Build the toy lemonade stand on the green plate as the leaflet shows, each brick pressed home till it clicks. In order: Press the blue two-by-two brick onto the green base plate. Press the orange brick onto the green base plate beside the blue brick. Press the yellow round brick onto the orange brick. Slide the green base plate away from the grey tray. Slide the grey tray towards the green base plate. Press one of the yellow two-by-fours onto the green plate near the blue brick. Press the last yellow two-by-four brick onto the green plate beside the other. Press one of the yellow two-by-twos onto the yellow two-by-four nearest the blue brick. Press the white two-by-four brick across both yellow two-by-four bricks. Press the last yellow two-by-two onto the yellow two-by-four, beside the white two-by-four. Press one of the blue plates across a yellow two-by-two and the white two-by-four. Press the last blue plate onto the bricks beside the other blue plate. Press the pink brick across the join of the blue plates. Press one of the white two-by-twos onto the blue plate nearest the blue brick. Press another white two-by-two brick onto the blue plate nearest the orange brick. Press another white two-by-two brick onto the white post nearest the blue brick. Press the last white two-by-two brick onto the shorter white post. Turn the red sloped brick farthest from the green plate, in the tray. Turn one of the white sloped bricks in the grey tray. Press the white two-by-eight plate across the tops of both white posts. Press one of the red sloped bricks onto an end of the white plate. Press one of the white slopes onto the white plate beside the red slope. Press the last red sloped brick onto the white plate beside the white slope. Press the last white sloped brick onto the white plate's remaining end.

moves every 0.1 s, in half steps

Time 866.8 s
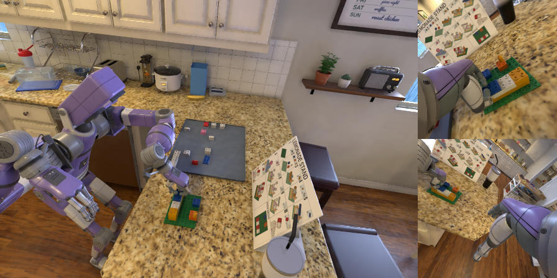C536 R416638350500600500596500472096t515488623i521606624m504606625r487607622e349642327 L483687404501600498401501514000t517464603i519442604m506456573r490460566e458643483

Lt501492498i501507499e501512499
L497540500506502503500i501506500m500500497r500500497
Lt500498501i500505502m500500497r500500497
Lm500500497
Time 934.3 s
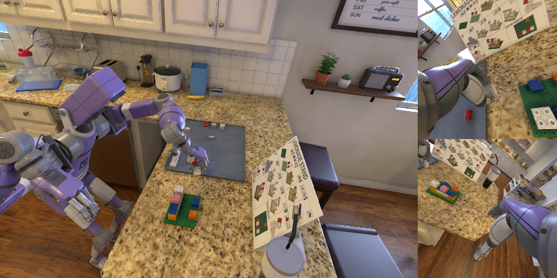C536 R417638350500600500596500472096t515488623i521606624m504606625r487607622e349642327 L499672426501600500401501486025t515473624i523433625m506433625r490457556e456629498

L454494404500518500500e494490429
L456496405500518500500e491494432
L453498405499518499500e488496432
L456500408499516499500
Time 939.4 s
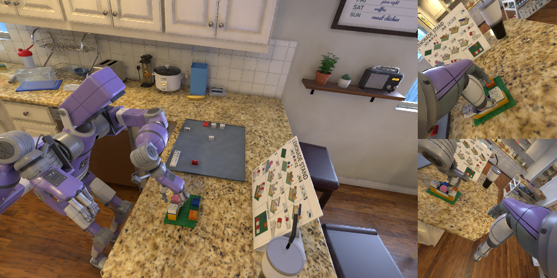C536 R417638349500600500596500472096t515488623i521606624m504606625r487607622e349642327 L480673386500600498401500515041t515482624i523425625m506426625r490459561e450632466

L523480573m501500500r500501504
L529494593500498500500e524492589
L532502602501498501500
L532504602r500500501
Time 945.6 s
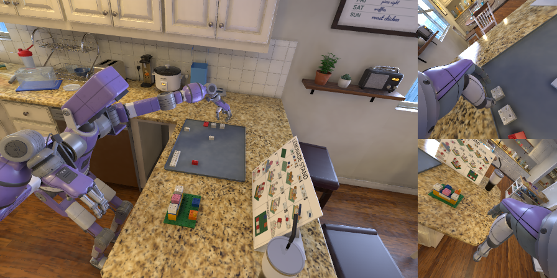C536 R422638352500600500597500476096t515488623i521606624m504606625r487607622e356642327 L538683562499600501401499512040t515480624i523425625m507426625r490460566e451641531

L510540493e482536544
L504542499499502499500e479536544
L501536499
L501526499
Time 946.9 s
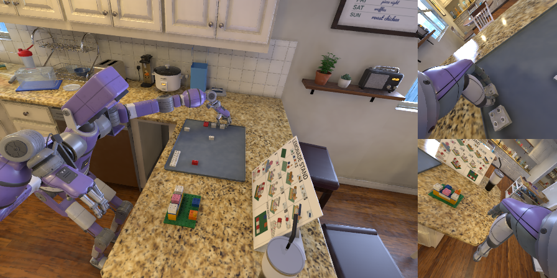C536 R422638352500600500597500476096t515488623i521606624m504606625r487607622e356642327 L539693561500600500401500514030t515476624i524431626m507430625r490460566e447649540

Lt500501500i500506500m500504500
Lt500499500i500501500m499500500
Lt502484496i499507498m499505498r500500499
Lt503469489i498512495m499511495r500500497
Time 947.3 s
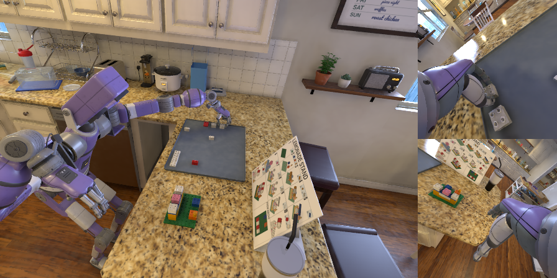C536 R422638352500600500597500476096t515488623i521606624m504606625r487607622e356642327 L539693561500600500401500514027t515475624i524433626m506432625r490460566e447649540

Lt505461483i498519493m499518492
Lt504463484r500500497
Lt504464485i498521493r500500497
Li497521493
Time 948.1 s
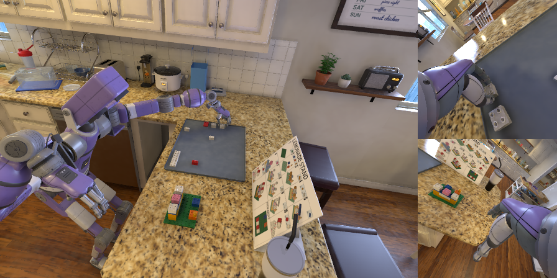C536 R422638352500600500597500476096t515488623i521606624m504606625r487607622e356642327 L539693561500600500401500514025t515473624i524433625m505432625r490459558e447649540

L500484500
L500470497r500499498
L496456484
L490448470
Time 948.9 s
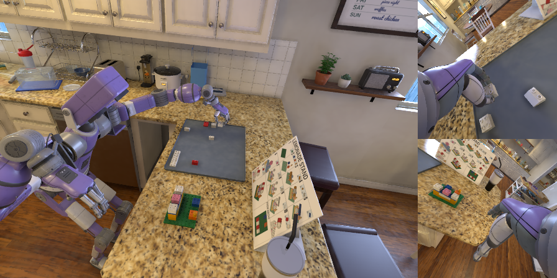C536 R422638352500600500597500476096t515488623i521606624m504606625r487607622e355642327 L533679544500600500401500514025t515473624i524433625m505432625r490458556e437646552

L464494403
L466496401
L466494401
L464492400
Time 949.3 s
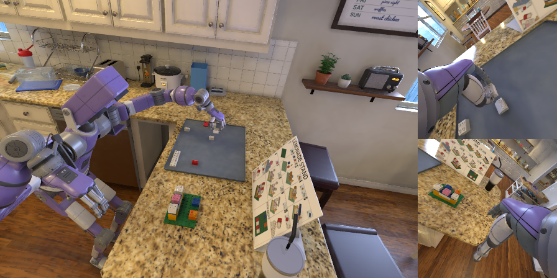C536 R423638352500600500597500476096t515488623i521606624m504606625r487607622e355642327 L526678525500600500401500514025t515473624i524433625m505432625r490458556e434647556

Re500502500 L463492401e506490494
L464494403e511488489
L466494404e517492483
L466494401e521488476
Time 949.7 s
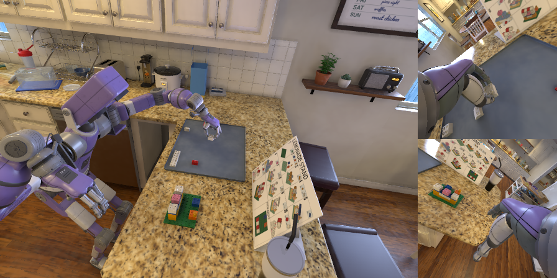C536 R422638352500600500597500476096t515488623i521606624m504606625r487607622e355642327 L517677500501600500401501514025t515473624i524433625m505432625r490458556e436645553

L464494400500500500500
L464492400
L464492400
L464494403
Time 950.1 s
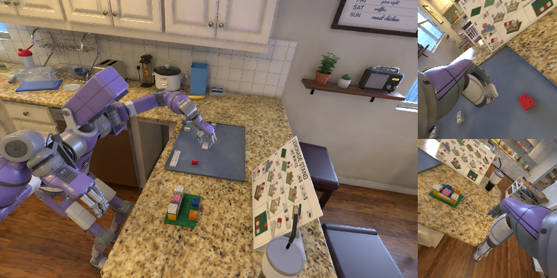C536 R422638352500600500597500476096t515488623i521606624m504606625r487607622e356642327 L509675478501600500401501514025t515473624i524433625m505432625r490458556e443642546

L463494401
L466494404e531480446
L464492403
L464492403
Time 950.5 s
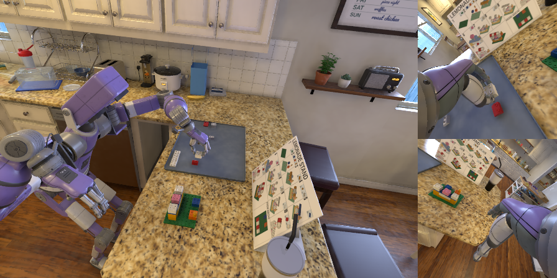C536 R422638352500600500597500476096t515488623i521606624m504606625r487607622e355642327 L501673457501600500401501514025t515473624i524433625m505432625r490458556e450639533

L464494403
L466494401e524482425
L466492404499500499500e519480418
L463492404e515484416
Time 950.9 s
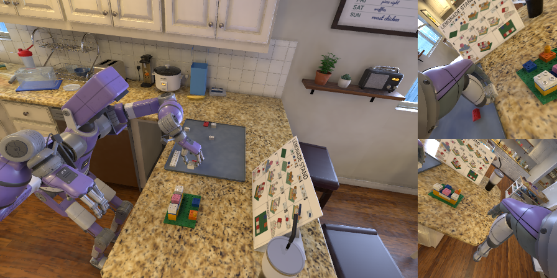C536 R423638352500600500597500476096t515488623i521606624m504606625r487607622e356642327 L493672435501600500401501514025t515473624i524433625m505432625r490458556e456635516

L466494404e511486412
L466498407e507490411
L470500417e501490419
L473500428
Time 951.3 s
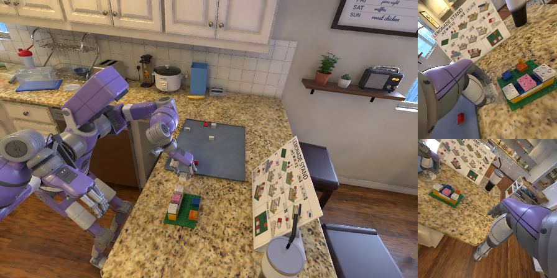C536 R422638352500600500597500476096t515488623i521606624m504606625r487607622e355642327 L486671416501600500401501514025t515473624i524433625m505432625r490458556e457633497

L479500442
L484504456
L490504470
hold
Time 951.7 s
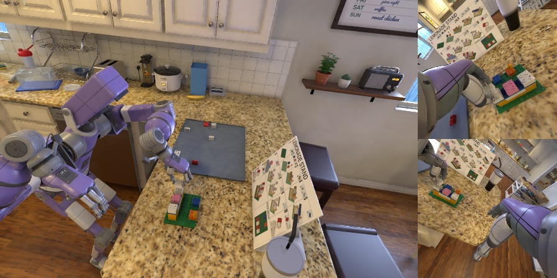C536 R422638352500600500597500476096t515488623i521606624m504606625r487607622e355642327 L482672407501600500401501514025t515473624i524433625m505432625r490458556e456633487

L499500499
hold
hold
L500508500499496499500t503464484m500517493r499499500
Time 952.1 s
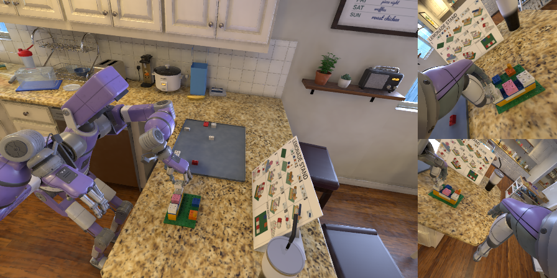C536 R422638352500600500597500476096t515488623i521606624m504606625r487607622e355642327 L482672407501600499401501513025t515473624i524433625m505432625r490458556e456633487

L500514500497492500500
L500514500
L500510500
L500508500
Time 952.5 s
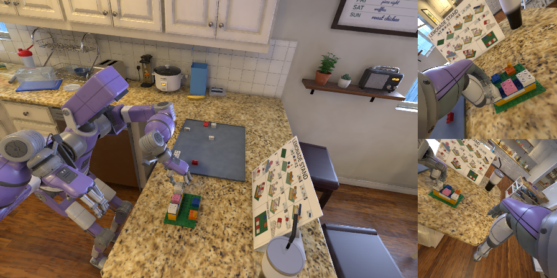C536 R422638352500600500597500476096t515488623i521606624m504606625r487607622e355642327 L482675407501600498401501510025t514473624i524433625m506432625r489457556e456634486

L500506500
hold
hold
L501502499500496500500
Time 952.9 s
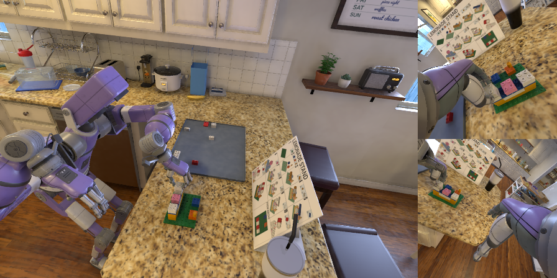C536 R422638352500600500597500476096t515488623i521606624m504606625r487607622e355642327 L482675407501600498400501510025t514473624i524433625m506432625r489457556e457635487

L501502499500494500500
L501502499500496500500
hold
L500504500
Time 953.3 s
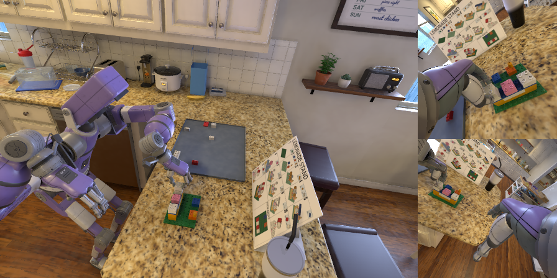C536 R422638352500600500597500476096t515488623i521606624m504606625r487607622e355642327 L483675407501600498400501507025t514473624i524434625m506432625r489457556e456635486

L501504501
hold
L501506499
L501510499t506464484i497521492
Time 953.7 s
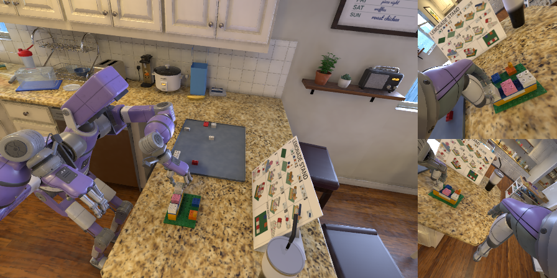C536 R422638352500600500597500476096t515488623i521606624m504606625r487607622e355642327 L483676407501600498400502507025t514473624i524434625m506432625r489457556e456635486

L500514500
L501518501
L500522500
L500520500
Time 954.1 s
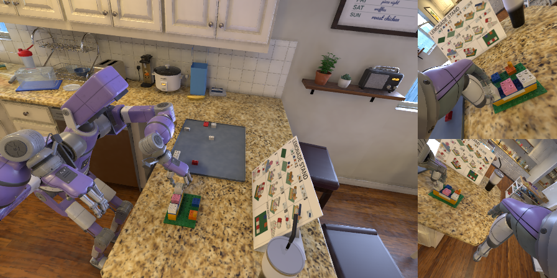C536 R422638352500600500597500476096t515488623i521606624m504606625r487607622e355642327 L483677407502600498400502507025t514473624i524434625m506432624r489457556e457635486

L500524500
Lt505463484i497519493
L500524500
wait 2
L501514501t503480494i499510497m500509497
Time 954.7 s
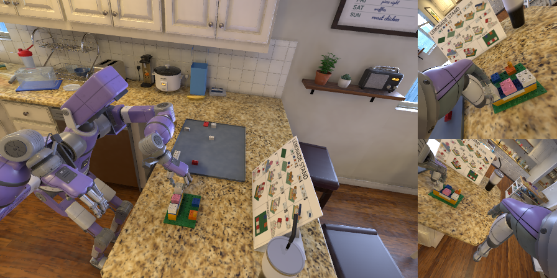C536 R422638352500600500597500476096t515488623i521606624m504606625r487607622e355642327 L483677407502600498400502507025t514473623i523433625m506432624r489457556e457636486

L501506501t501500500i500501500m500501500
L500502500t500501500i500499500m500499500e499494499
L500502500t500501500i500499500m500499500e499494499
L500498500t500501500i500498500m500498500e499494499
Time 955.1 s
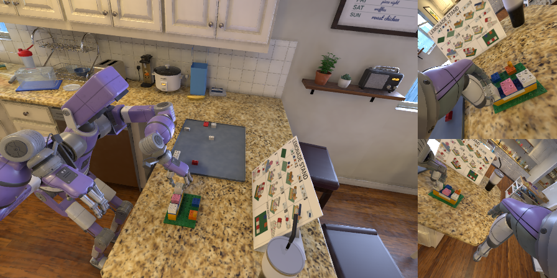C536 R422638352500600500597500476096t515488623i521606624m504606625r487607622e355642327 L483677407501600498400501507030t514476624i523431625m506430625r489457556e457635486

L500494500t500502500i500498500m500498500
L500482500t500507500i500494500m500494500r500502504
L501472501t501506500i500495500r500501505
L503462508t501503500m500498500r501501505
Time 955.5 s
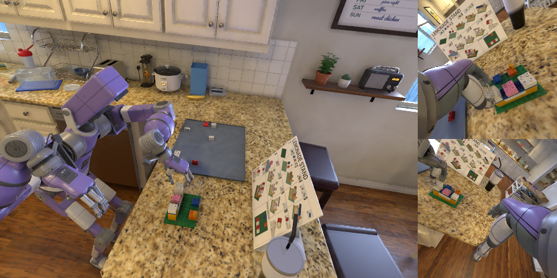C536 R422638352500600500597500476096t515488623i521606624m504606625r487607622e355642327 L483672408501600498400501507041t514482624i523426625m506425625r489458560e456633486

L504458521r501501505
L512468548r500501504
L517484573t501499501m500500501r500501504
L523496590500498500500e502500589
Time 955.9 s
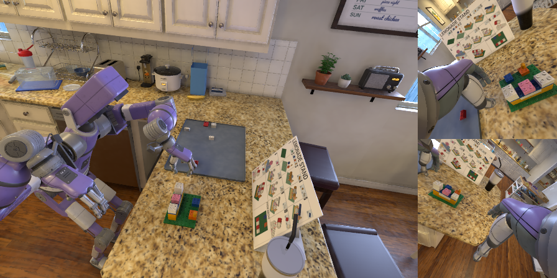C536 R422638352500600500597500476096t515488623i521606624m504606625r487607622e355642327 L485666417502600498400502507040t515481624i523426625m506426625r490459565e456631495

L525506600e498504591
L525508603e493514595
L525510600501500501500e488516592
L525510600e481512588
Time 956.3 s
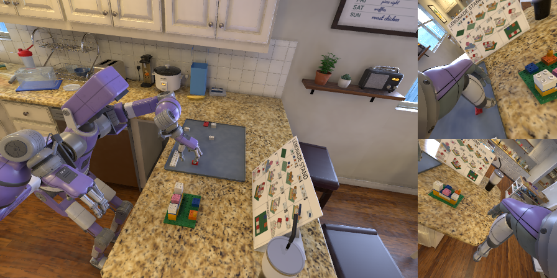C536 R422638352500600500597500476096t515488623i521606624m504606625r487607622e355642327 L491668439502600498400502506040t515480625i523426625m506425626r490460566e455633516

L525510603501498501500
L525508600
L526508605
L526510605501500501500
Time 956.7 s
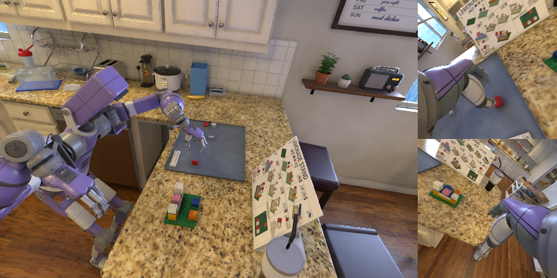C536 R423638352500600500597500476096t515488623i521606624m504606625r487607622e355642327 L497670465501600499400501506040t515480625i523426625m506425626r490460566e448638536

L525510600
L526510602e455514565
L525508603e452508560
L525508603501498501500
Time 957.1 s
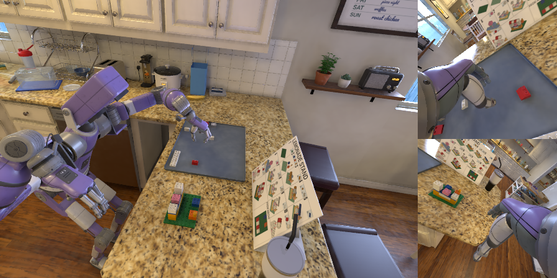C536 R422638352500600500597500476096t515488623i521606624m504606625r487607622e355642327 L502672488500600499400500506040t515480625i523426625m506425626r490460566e439641550

L525510603
L525508603
L525510603
L525510603501498499500
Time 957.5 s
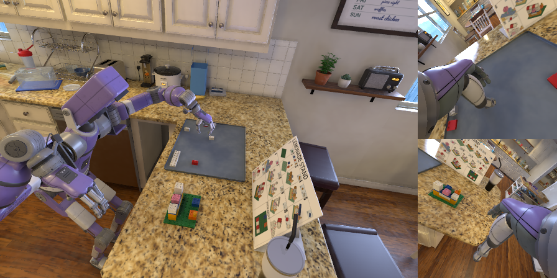C536 R422638352500600500597500476096t515488623i521606624m504606625r487607622e355642327 L508674510500600500400500505040t515480625i523426625m506425626r490460566e430645559

L526510602
L526508602
L525508600
L525508600e482500510
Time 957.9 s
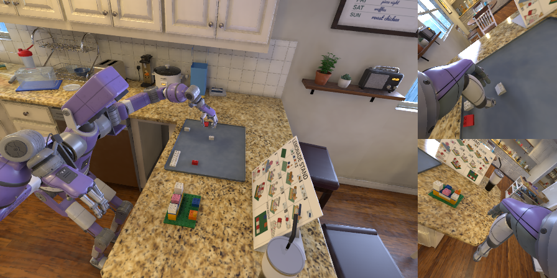C536 R422638352500600500597500476096t515488623i521606624m504606625r487607622e355642327 L513676533500600500400500504040t515480625i523426625m506425626r490460566e424648564

L525510600e490498504
L522510597503498500500e497500500
L522508592e503502497
L520506582e507500496
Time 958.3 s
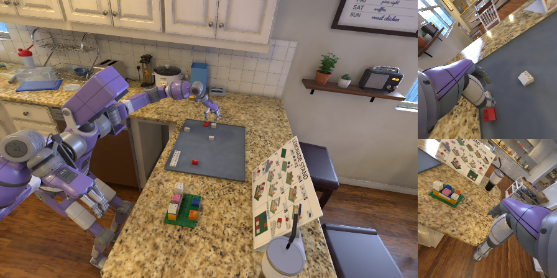C536 R423638352500600500597500476096t515488623i521606624m504606625r487607622e355642327 L518678554500600501400499504040t515480625i523426625m506425626r490460566e423647564

L516506566e510498493
L512504554
L509504540
L506502520
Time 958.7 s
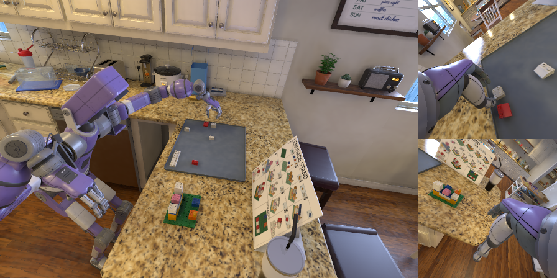C536 R422638352500600500597500476096t515488623i521606624m504606625r487607622e355642327 L521679564500600501400500504040t515480625i523426625m506425626r490460566e425647563

hold
hold
L500500500
L503502500t500499500i500502500m500502500
L511516494t500495499m500502499
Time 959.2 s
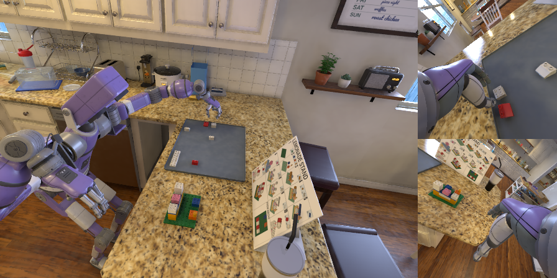C536 R422638352500600500597500476096t515488623i521606624m504606625r487607622e355642327 L521679565500600501400500504039t515480625i523426625m506426626r490460566e425647563

L517532489499500501500t500499500m500502500
L516546490499502501500
L511552494
L506546497
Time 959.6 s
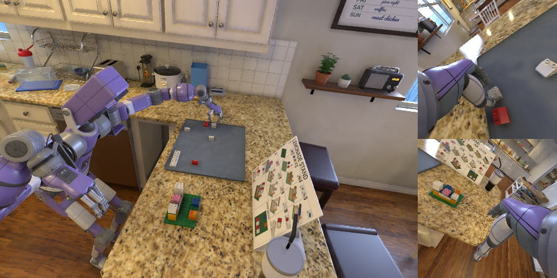C536 R423638352500600500597500476096t515488623i521606624m504606625r487607622e355642327 L524688563499600501400499505036t515479625i523428625m506428625r490460566e428650561

L501532499499500499500
L500518500
hold
hold
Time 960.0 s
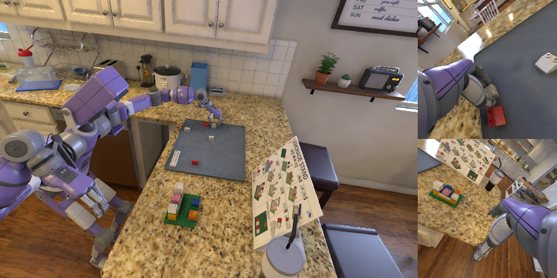C536 R422638352500600500597500476096t515488623i521606624m504606625r487607622e355642327 L525693563500600500400500505036t515479625i523428625m506428625r490460566e427651561

hold
Lt500495500i500504500m500505500
hold
Lt500495500i500504500m500505500
Lt500499500i500504500m500501500
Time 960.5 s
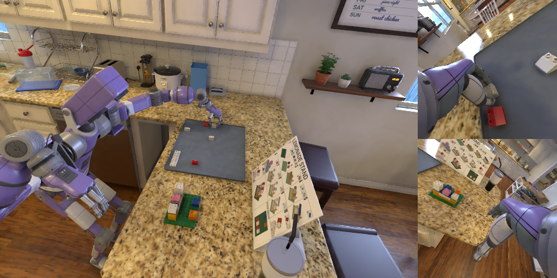C536 R422638352500600500597500476096t515488623i521606624m504606625r487607622e355642327 L525693563500600500400500505029t515476625i523431625m506432626r490460566e427651562

Li501500500m500501499
Lt501484496i500506499m500508497r500500499
Lt503469489i498512496m500514494r500500497
Lt504460483i497519494m499519492
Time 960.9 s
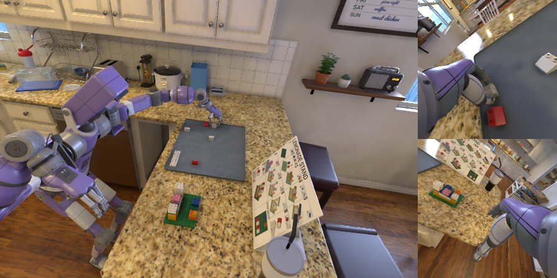C536 R422638352500600500597500476096t515488623i521606624m504606625r487607622e355642327 L525693563500600500400500505026t516473624i523432625m506432625r490459564e427651562

Lt504463484r500500497
Lt504463484i498520494m499520492r500500497
hold
Li498520493r500500497
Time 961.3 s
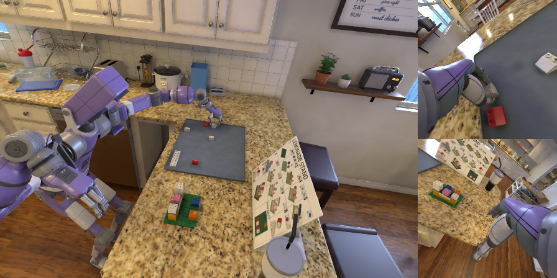C536 R422638352500600500597500476096t515488623i521606624m504606625r487607622e355642327 L525693563500600500400500505025t516473624i523432625m506433625r490459561e427651562

hold
Lr500499497
L500492500
L500474500
L497456489r500499498
